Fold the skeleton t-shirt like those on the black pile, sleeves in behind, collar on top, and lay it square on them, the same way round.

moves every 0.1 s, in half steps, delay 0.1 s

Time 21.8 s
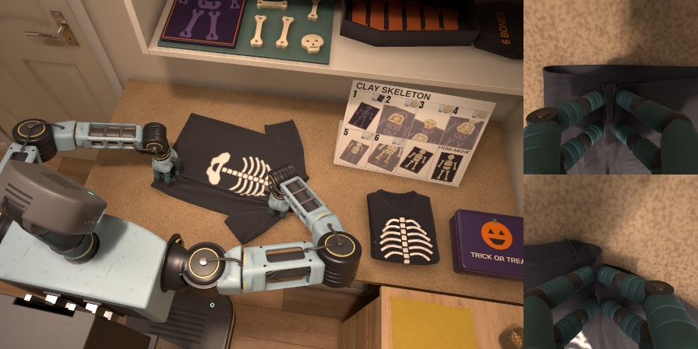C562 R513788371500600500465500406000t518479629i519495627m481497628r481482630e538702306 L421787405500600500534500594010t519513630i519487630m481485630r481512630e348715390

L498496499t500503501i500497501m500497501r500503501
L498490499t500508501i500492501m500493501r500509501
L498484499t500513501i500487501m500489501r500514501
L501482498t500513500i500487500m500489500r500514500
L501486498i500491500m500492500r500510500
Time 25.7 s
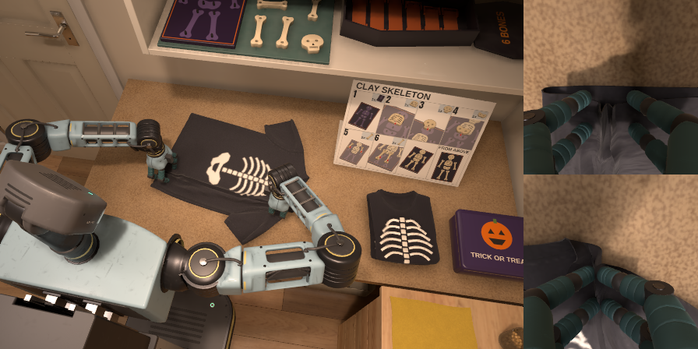C562 R513788371500600500465500406000t518479629i519495627m481497628r481482630e538702306 L417787407500600499535500594032t519522631i519474631m481473631r481526631e345714390

Lt500495500i500504500m500506500r500501500
Lt500495500i500504500
L498504499t500495500i500504500
Lt500495500i500504500m500501499
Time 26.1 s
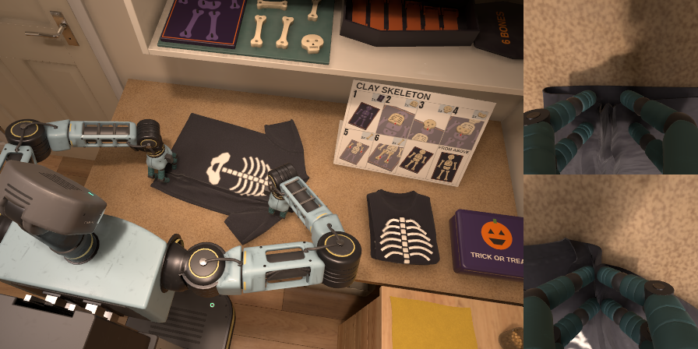C562 R513788371500600500465500406000t518479629i519495627m481497628r481482630e538702306 L417787407500600499535501594021t519516631i519479631m481474632r481527631e344714390

Lt500495500i500504500
Lt500495500i500504500
Lt500495500i500504500
Lt500494500i500504500m500500501
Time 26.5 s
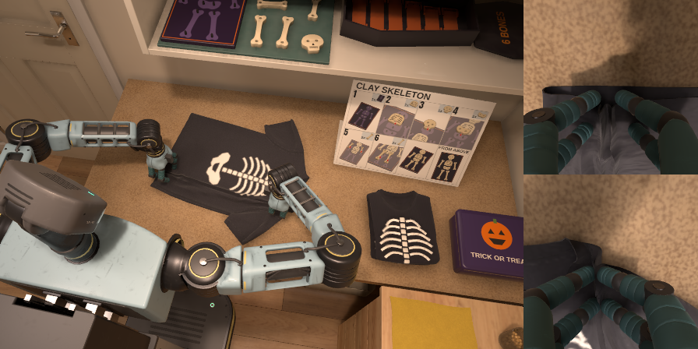C562 R513788371500600500465500406000t518479629i519495627m481497628r481482630e538702306 L417787408500600500535500594012t519511631i519483631m481474631r481526631e345714390

Lt500499499i500504500
L497506497t500500499i500501500
Lt500487494i500515493m500519494r500482495
L499504498t500476487i500530482m500534484r500465485
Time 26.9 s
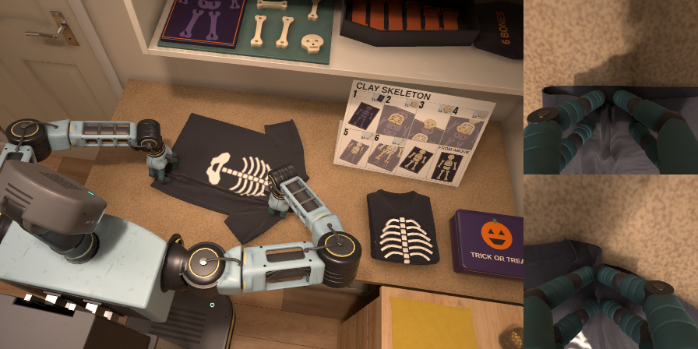C562 R513788371500600500465500406000t518479629i519495627m481497628r481482630e538702306 L417787408500600500535500594007t519510631i519487631m481475631r481527631e345714390

Lt500472481i500538471m500544473r500456474
Lt500475483i500535474m500531480r500469480
L498502499m500527483r500474483
L498504499
L498506499i500535473
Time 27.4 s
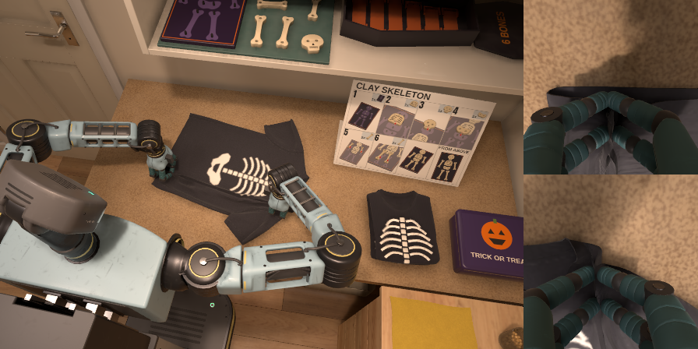C562 R513788371500600500465500406000t518479629i519495627m481497628r481482630e538702306 L417788407500600500535500594000t519502628i519493628m481493626r481508626e345715390

L498506499m500526482r500473482
hold
hold
hold
hold
hold
hold
L498504499
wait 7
L498506499
hold
L498504499
hold
hold
hold
L498500499t500480487i500531478m500523485r500476485
L498496499501500498500t500498497i500512493m500506497r500493497
L498494499500500494500t500521503i500486502m500484504r500515504
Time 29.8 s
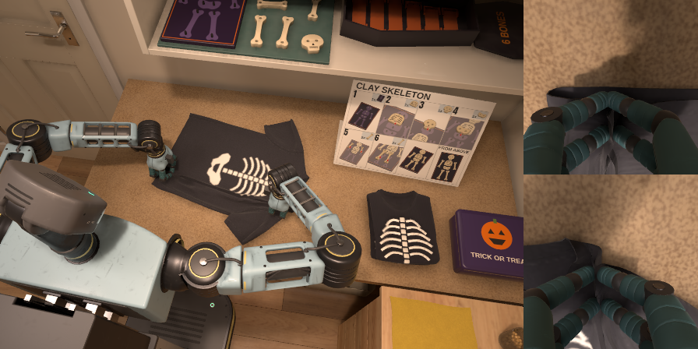C562 R513788371500600500465500406000t518479629i519495627m481497628r481482630e538702306 L417788407500600500535500594000t519502628i519493628m481493626r481509626e345715390

L498492499498500491500t500526503i500475503m500475505r500523505
L498492499497500489500t500525503m500474505r500525505
L498492499495500488500t500517501m500485502r500515502
L498492499495500488500t500511499r500506500
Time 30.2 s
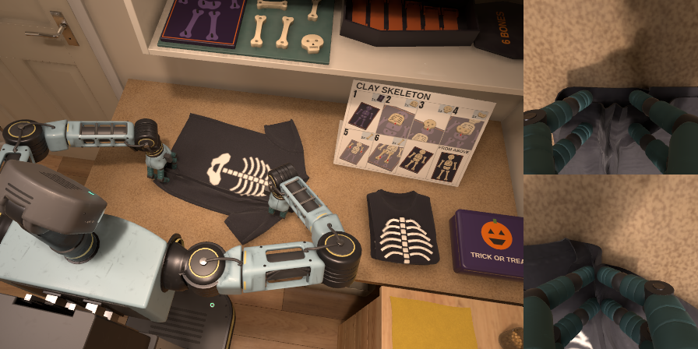C562 R513788371500600500465500406000t518479629i519495627m481497628r481482630e538702306 L417787407504600499535500594040t519528631i519472631m481471631r481529631e343715390

L499492498497500489500t500505500m500499500r500501500
Lt499500500i500499500
Lt500499500i500502500m500502500r500498500
L499498498499500498500t500495500i500508499m500508499r500492499
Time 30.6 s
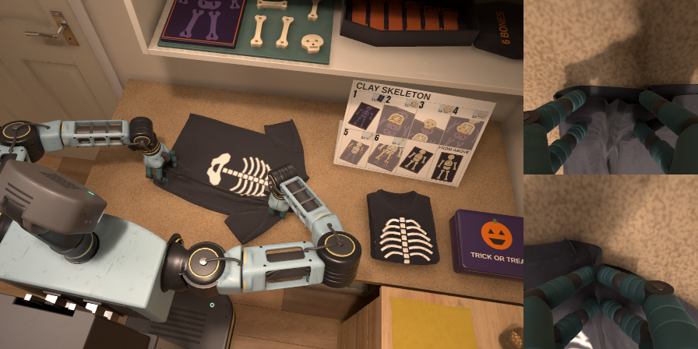C562 R513788371500600500465500406000t518479629i519495627m481497628r481482630e538702306 L417786407510599497534499594050t518534631i519468631m481468631r481532631e340715389

Lt500491498i500514497m500514497r500487497
Lt500491499r500488498
Lt500502501i500493501m500494501r500506501
Li500489502
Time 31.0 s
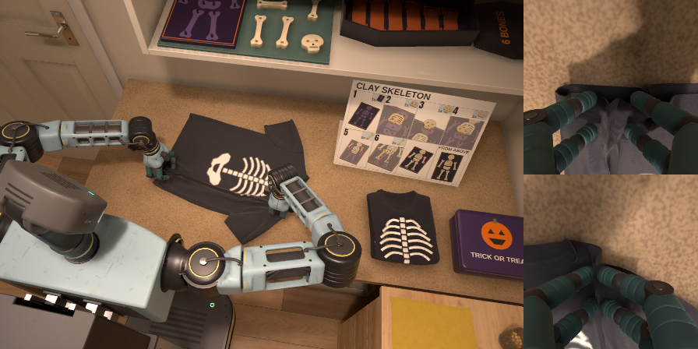C562 R513788371500600500465500406000t518479629i519495627m481497628r481482630e538702306 L417786407510599496534500594030t519526630i519480629m481479629r481521629e339715389

L500500500
Lt500502500
hold
hold
hold
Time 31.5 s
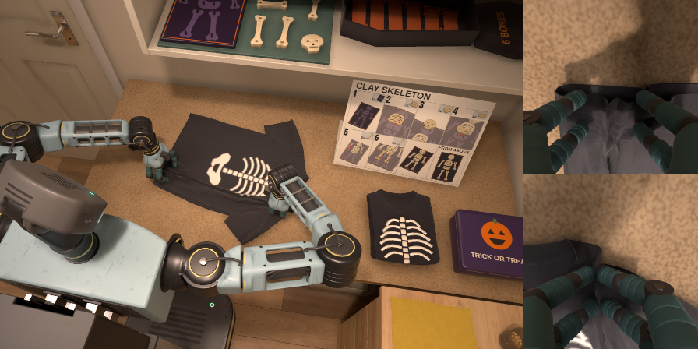C562 R513788371500600500465500406000t518479629i519495627m481497628r481482630e538702306 L417786407510599496534500594047t519532631i519468631m481469631r481532631e339715389

L499502498500506500500
L502504492502514501500
L503508490502516501500
L502510492502512501500
L501512496
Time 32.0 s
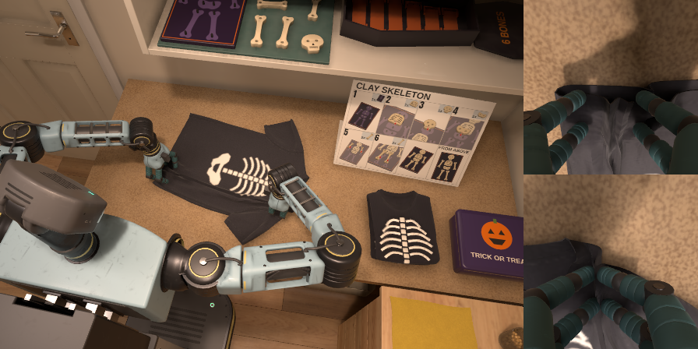C562 R513788371500600500465500406000t518479629i519495627m481497628r481482630e538702306 L417786407510599496539499592047t519532631i519468631m481469631r481532631e340715389

L501512498
hold
L500506500i500499501
hold
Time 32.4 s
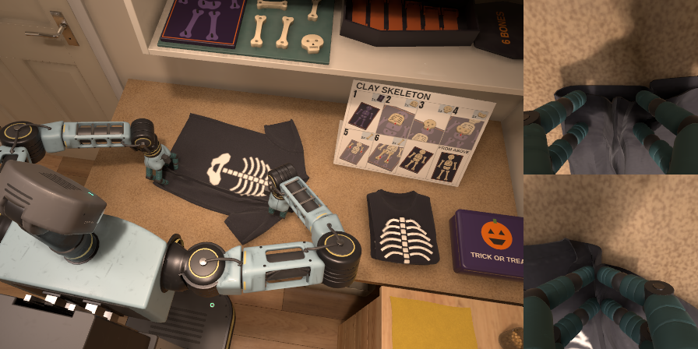C562 R513788371500600500465500406000t518479629i519495627m481497628r481482630e538702306 L417787406509600496542499591047t519532631i519469630m481469631r481532631e340715389

L498504499i500498501
hold
Lt500501500i500498501
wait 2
Lt500495500i500504501m500505500r500495500
hold
Lt500495500m500505500r500495500
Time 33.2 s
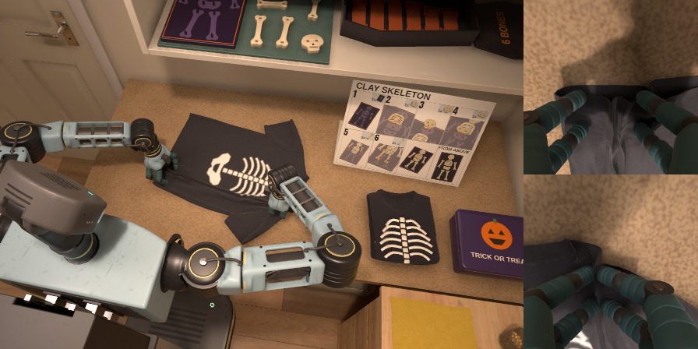C562 R513788371500600500465500406000t518479629i519495627m481497628r481482630e538702306 L417787406509600496542499591046t519531631i519469631m481469631r481531631e340715389

L500504500t500495500i500505500m500506500r500495500
Lt500495500m500506500r500495500
Lt500495500i500501500m500506500r500495500
L499502502t500495500m500506500r500495500
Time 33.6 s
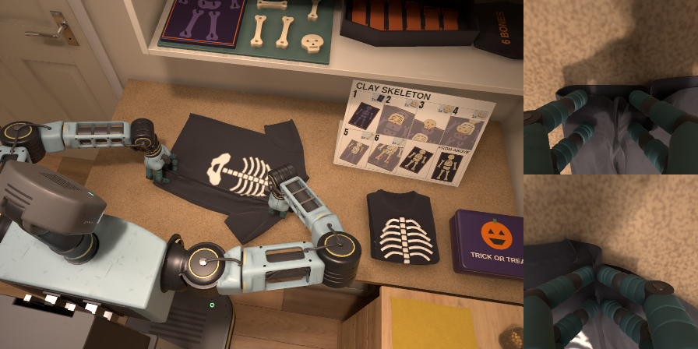C562 R513788371500600500465500406000t518479629i519495627m481497628r481482630e538702306 L417787406509600496542500591038t519524631i519470631m481476631r481525631e340715389

Lt500495500m500506500r500495500
L500504500t500495500i500500501m500506500r500495500
Lt500495500m500506500r500495500
Lt500495500m500506500r500495500
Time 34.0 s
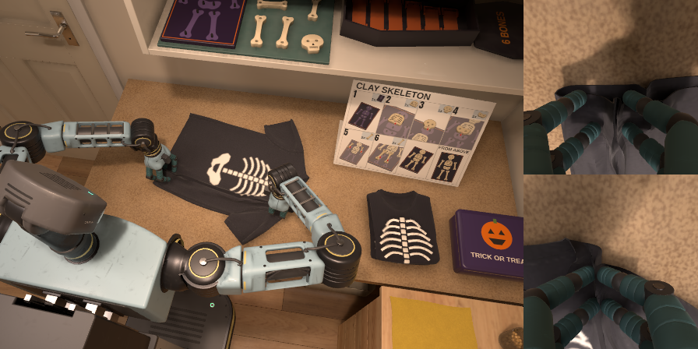C562 R513788371500600500465500406000t518479629i519495627m481497628r481482630e538702306 L417787406509600496542500591033t519518631i519469631m481483631r481519631e340715389

Lt500495500m500506500r500495500
L498504499t500495500m500506500r500495500
Lt500495500m500506500r500495500
Lt500495500m500506500r500495500
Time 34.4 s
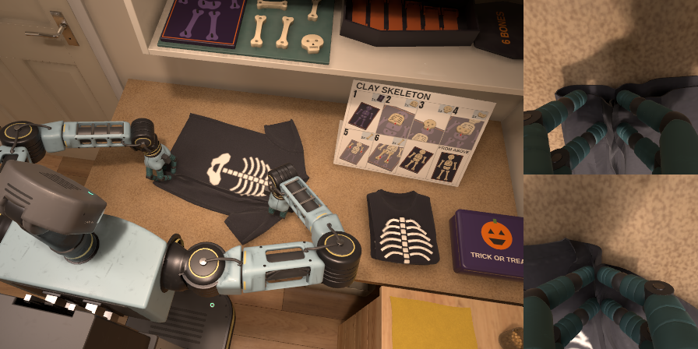C562 R513788371500600500465500406000t518479629i519495627m481497628r481482630e538702306 L417787406509600496542500591027t519512631i519469631m481490631r481513631e340715389

Lt500495500m500506500r500495500
Lt500495500m500507500r500494500
L500502500t500495500m500507499r500493499
Lt500494500m500504498r500491499
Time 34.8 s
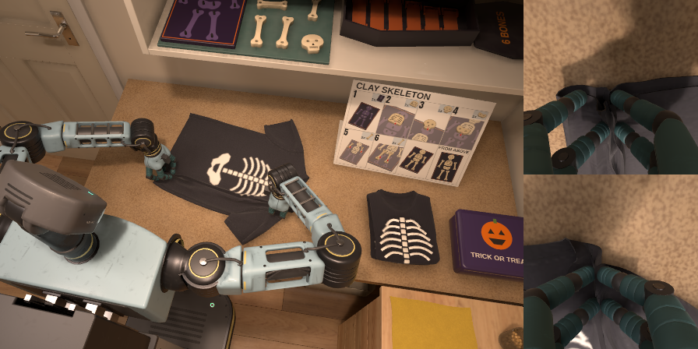C562 R513788371500600500465500406000t518479629i519495627m481497628r481482630e538702306 L417787406509600496542500591021t519507631i519469631m481493633r481511632e340715389

L500504500t500498499i500502499m500507497r500493497
Lt500488493i500522494m500525486r500476487
Lt500479486i500539485m500540472r500462474
Lt500474480i500545475m500547458r500454461
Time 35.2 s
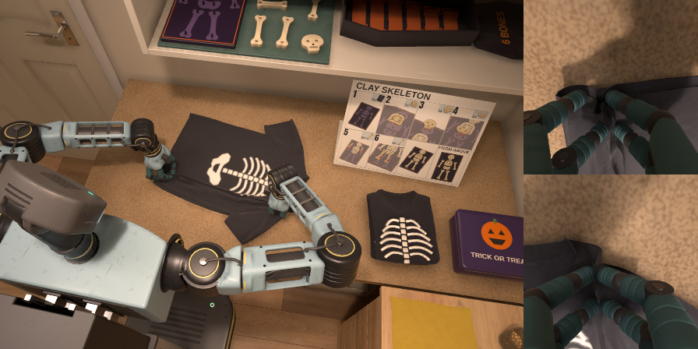C562 R513788371500600500465500406000t518479629i519495627m481497628r481482630e538702306 L418787406509599496542500591012t519501630i519472630m481493633r481510633e340715389

Lt500480485i500535479m500547459
hold
L498504499t500483487
hold
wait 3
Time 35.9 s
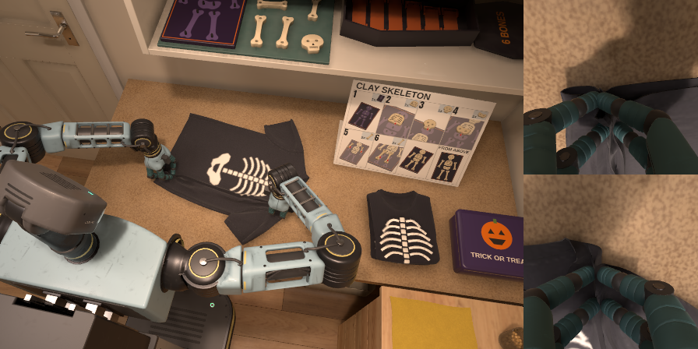C562 R513788371500600500465500406000t518479629i519495627m481497628r481482630e538702306 L418787406510599496542499591000t519493625i519484628m481493633r481510633e340715389

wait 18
R500498500 L498498499501500502500
R500490500 L498492501501498502500
R498480499 L498482501501496504500
R499468498r500541473 L498470499503496505500
R499458498 L498460499502494507500
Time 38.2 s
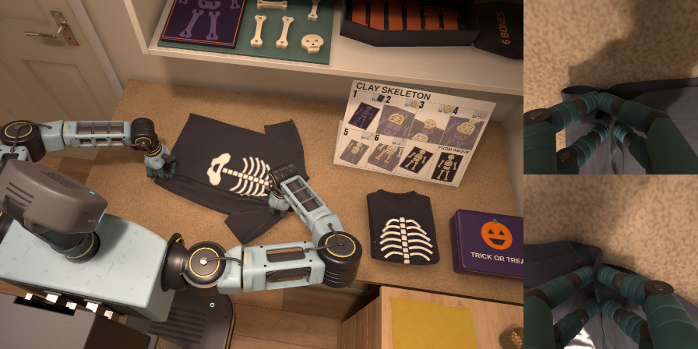C562 R513786372500600499465499406000t518479629i519495627m481497628r481482630e538702306 L417786407508600497541500591000t519493625i519484628m481493633r481510633e340715389

R499452498 L498454499502494507500
R499450498 L498452499502494509500
R499450498 L498452499502494509500
R498452499 L498454499502494507500
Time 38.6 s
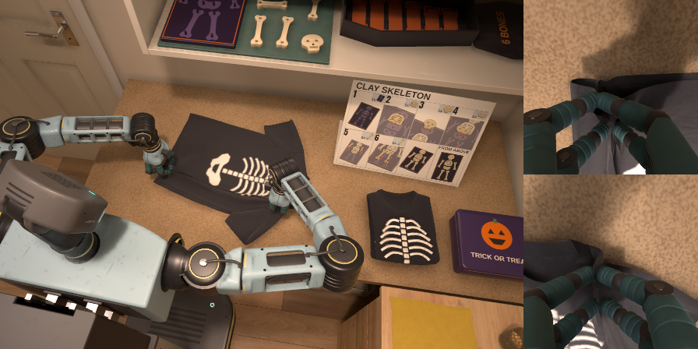C562 R513778371500600500465500406000t518479629i519495627m481497628r481482630e538701303 L417778407503600499538500593000t519493625i519484628m481493633r481510633e342711390

R499456498501500498500 L498458499502494507500
R496464499 L498466499
R496472499 L498474499501496504500
L498484499501498502500
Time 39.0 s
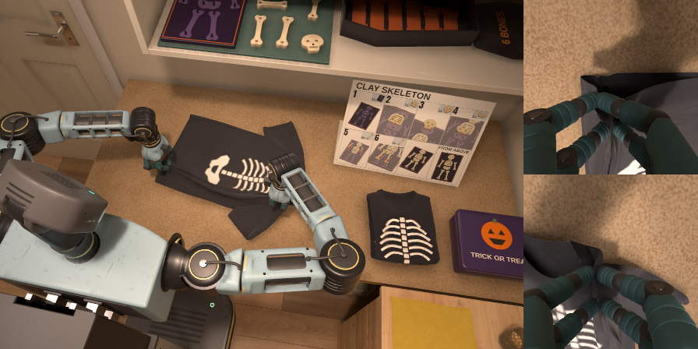C562 R513772371500600500466500406000t518479629i519495627m481497628r481482630e538700301 L417772407501600499535500594000t519493625i519484628m481493633r481510633e342708391

hold
R499496498
hold
hold
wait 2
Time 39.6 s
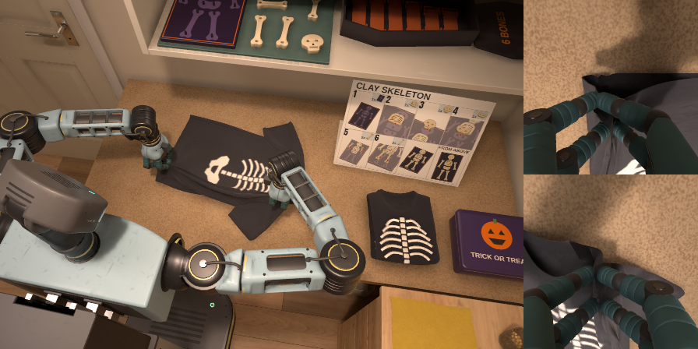C562 R513771371500600500465500406000t518479629i519495627m481497628r481482630e538700301 L417771407500600500535500594000t519493625i519484628m481493633r481510633e343707391

R501506504 L499508504
R503516511 L501516511
R505526520 L505528520
R508534525 L507534527
R510540530 L508540529
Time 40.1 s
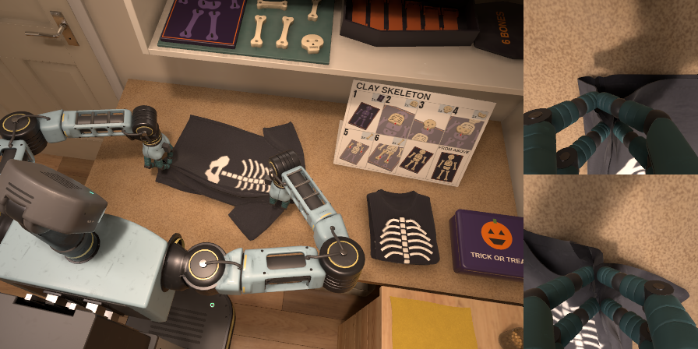C562 R514773373500600500465500406000t518479629i519495627m481497628r481482630e538700303 L418773408500600500535500594000t519493625i519484628m481493633r481510633e344708391

R510544532502500501500 L510544532
R510544532 L510544532
R508542531 L510542530
R507536527 L508538525
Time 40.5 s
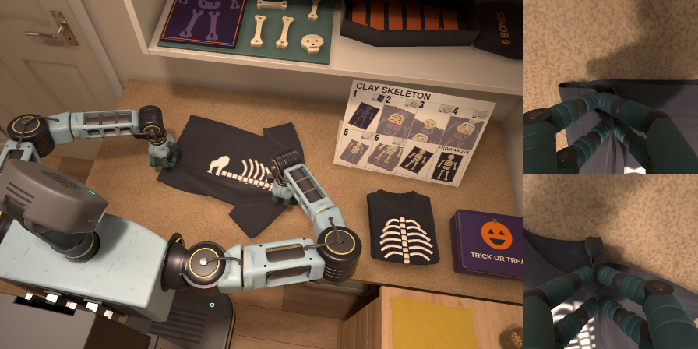C562 R516780378500600500465500406000t518479629i519495627m481497628r481482630e538701309 L420780414500600500535501594000t519493625i519484628m481493633r481510633e348711391

R507528521 L505530520
R503518511 L503518513
hold
hold
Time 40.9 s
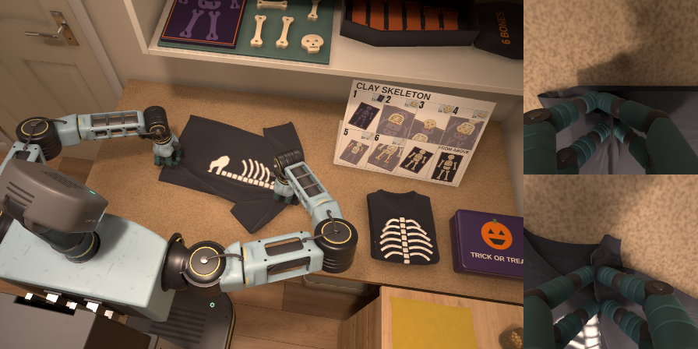C562 R517785382500600500465500406000t518479629i519495627m481497628r481482630e537702313 L421785418500600500535501594000t519493625i519484628m481493633r481510633e351714391

hold
hold
Rt500523490i500473478m500470474r500537478 Lt500488491i500529484m500542466r500458468
Rt500509497i500497495m500494493r500519492 Lt500508501i500512495m500518486r500481487
R498498499t500492501i500528504m500526502r500493500 Lt500528506i500489503m500485498r500513498
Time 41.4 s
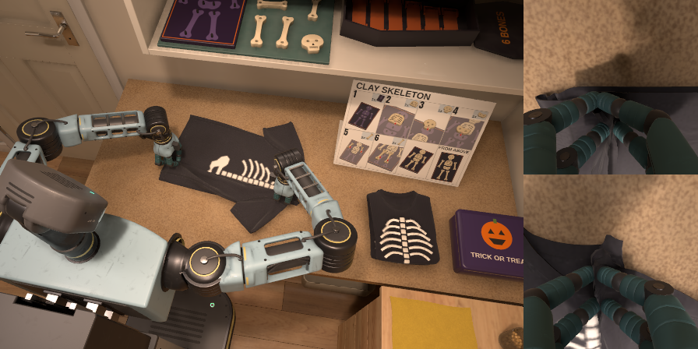C562 R517786382500600500465500406000t518479629i519495627m481497628r481482630e537703314 L421786418500600500535500594000t519494626i519484628m481493633r481510633e352714391

Rt500486502i500540505m500537503r500483502 Lt500538505i500480503m500472498r500525498
Rt500483502i500541504m500540502r500478502 Lt500531503m500468499r500529499
Rt500491501i500522501m500522501r500486501 Lm500480500r500519500
Rm500508500 Lt500506500m500492500r500507500
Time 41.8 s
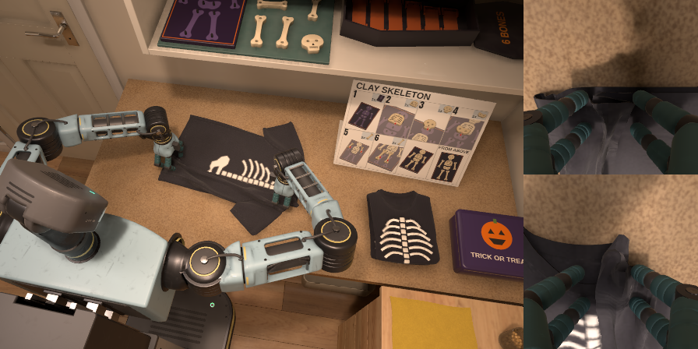C562 R517786383500600500465500406050t518466631i519532631m481532631r481467631e537703314 L421786418500600500535500594046t519531631i519469631m481468631r481532631e352714391

Ri500501500r500499500 Lm500499500
Lt500501500
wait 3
R498496499 L498496499
R498492499 L498494499
R498486499 L498488499
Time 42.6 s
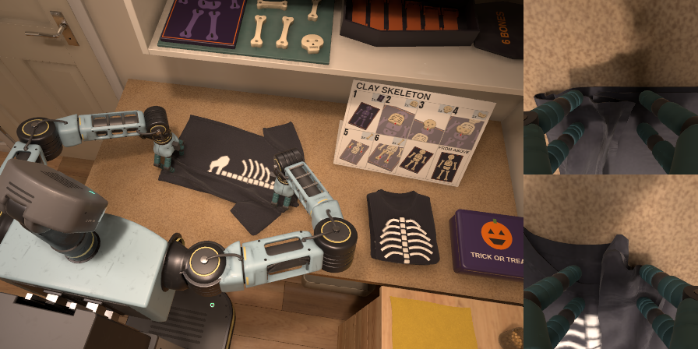C562 R517786383500600500465500406055t518464631i519536631m481535631r481465631e537703314 L421786418500600500535500594053t519535631i519466631m481464631r481536631e352714391

R499482498 L499482498
R497476495 L497476495
R493470490 L494470492
R485466479 L492468485
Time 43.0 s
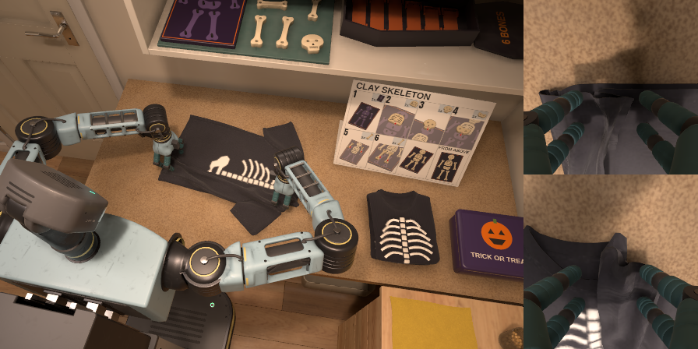C562 R517783382500600500465500406055t518464631i519536631m481535631r481465631e537702313 L421783418500600500535500594053t519535631i519466631m481464631r481536631e351713391

R472466465 L490468476
R465472448 L486472467
R454478435 L484478460
R453486431 L485486458
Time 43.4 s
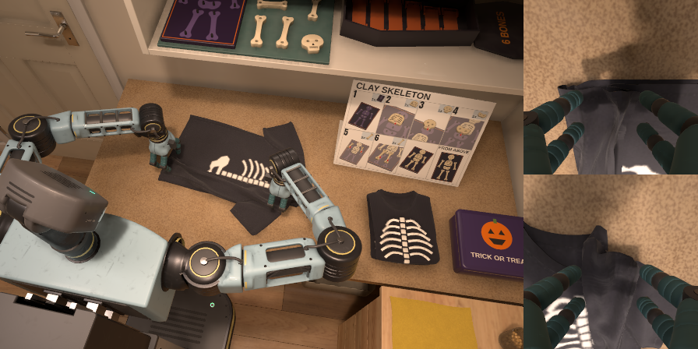C562 R513778377500600501465501406055t518464631i519535631m481535631r481465631e538701308 L420778414500600500535500594053t519535631i519466631m481464631r481536631e348711391

R455492438 L486492461
R465498453 L490498470
R479500471
L496500493
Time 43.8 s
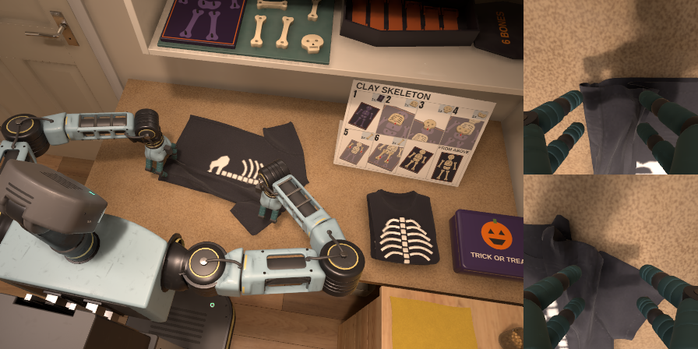C562 R507777368500600501465501406055t518464631i519535631m481535631r481465631e538701301 L418777409500600500535500594053t519535631i519466631m481464631r481536631e344710391

hold
R497498497
hold
R496498499t500505500i500496500m500496500r500504500 Lt500496500i500503500m500504500r500495500
R492506498t500508499i500488498m500488498r500512498 L501506496500498500500t500493499i500510499m500511499r500489499
R489514495t500504500i500496500m500496500r500504500 L504514495500496500500t500497500i500503500m500504500r500496500
